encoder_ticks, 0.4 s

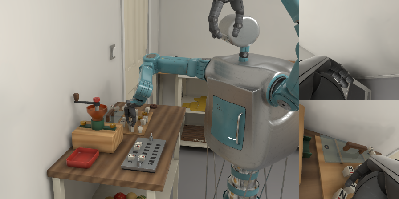R joints 100 64 -107 123 61 -107 145, 415 -381 909, 0 0 -100, 8 -100 0, 17, tips 15 24 125, 16 70 126, 6 43 74. L joints 147 41 -74 69 -90 115 -150, 451 300 1406, 0 0 -100, -100 0 0, 45, tips 15 -17 124, 21 -77 125, 4 -77 125. Torso joints 278. Base. Camera 985 899 1471, -45 -84 -30, -89 47 1
3187,2773,833,3449,2742,829,3694,17,15,24,125,16,70,126,6,43,74,3721,2510,1209,2835,1023,3358,340,45,15,-17,124,21,-77,125,4,-77,125,278,0,0,2048

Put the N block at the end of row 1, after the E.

3160,2766,824,3436,2720,850,3705,8,15,30,125,15,64,126,6,43,74,3721,2510,1209,2835,1023,3358,340,45,15,-17,124,21,-76,125,4,-77,125,278,0,0,2048
